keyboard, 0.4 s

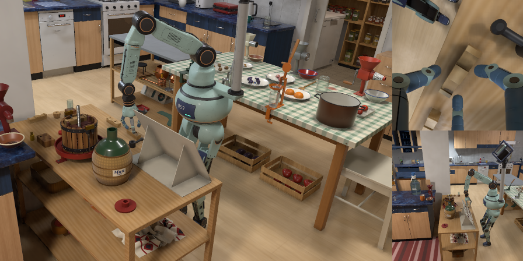R -273 968 1936, 13 98 12, -73 18 -66, 57, tips 0 -36 147, 32 18 147, -32 18 147. Base. Camera 1021, 4 44 90, 100 -8 0

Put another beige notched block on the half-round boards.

> a2 f5 s1
